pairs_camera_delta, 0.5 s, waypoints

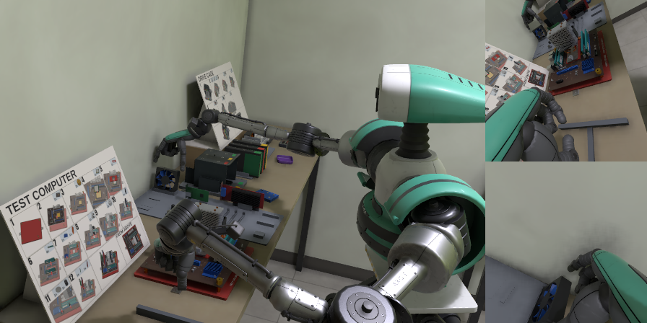R -254 6 1725, -25 96 16, -92 -28 26, 61, tips 15 -5 124, 15 99 125, 6 44 74, -10 40 66, -21 39 60. L -125 246 1017, -9 93 35, 15 36 -92, 8, tips 17 -31 106, 18 -64 108, 6 -44 74, -10 -40 66, -22 -39 60. Base. Camera 1565, 10 -93 -35

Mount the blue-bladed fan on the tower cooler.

R: position x=-4 y=+26 z=+12 rotation rx=-0.4 ry=-0.1 rz=+0.3 grip=-1 thumb thumb_x=+0 thumb_y=+0 thumb_z=+0 index index_x=+0 index_y=+0 index_z=+0 middle middle_x=+0 middle_y=+0 middle_z=+0 ring ring_x=+0 ring_y=+0 ring_z=+0 little little_x=+0 little_y=+0 little_z=+0 | L: position x=+0 y=+0 z=+0 thumb thumb_x=-1 thumb_y=+0 thumb_z=+0 index index_x=+0 index_y=+0 index_z=+0 middle middle_x=+0 middle_y=+0 middle_z=+0 ring ring_x=+0 ring_y=+0 ring_z=+0 little little_x=+0 little_y=+0 little_z=+0 | base forward=+0 left=+0 turn_left=+0.0
